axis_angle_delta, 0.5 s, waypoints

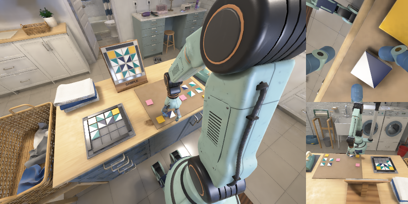R 269 -92 37, -26 1 -96, 96 -4 -26, 66, tips 0 -41 147, 35 20 147, -36 21 147. Base. Camera 41 174 601, 53 -29 -79, -48 -88 0

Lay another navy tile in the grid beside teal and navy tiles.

position: 0.0 0.0 -0.1; rotation: -0.28 -0.95 0.14 0.1; gripper: 5.1; thumb: 0.0 0.0 0.0; index: -1.1 -0.6 0.1; middle: 1.0 -0.6 0.1
